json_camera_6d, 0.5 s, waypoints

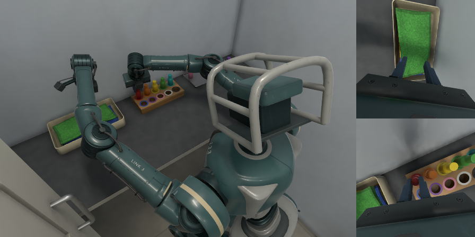R -192 -142 1053, -13 37 92, 92 -29 25, 18. L -372 -58 900, -25 60 76, -39 -78 49, 44. Base. Camera 781, -2 -67 -75
{"right": {"position": [-0.192, -0.142, 1.053], "rotation": [-0.363, -0.883, 0.298, 0.922, -0.295, 0.250], "gripper": 0.018}, "left": {"position": [-0.372, -0.058, 0.900], "rotation": [-0.884, 0.175, -0.433, -0.393, -0.779, 0.488], "gripper": 0.044}, "base": [0.000, 0.000, 0.000]}

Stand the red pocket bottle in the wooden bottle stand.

{"right": {"position": [-0.192, -0.140, 1.055], "rotation": [-0.363, -0.885, 0.291, 0.922, -0.295, 0.251], "gripper": 0.012}, "left": {"position": [-0.372, -0.058, 0.900], "rotation": [-0.888, 0.170, -0.427, -0.385, -0.782, 0.490], "gripper": 0.044}, "base": [0.000, 0.000, 0.000]}
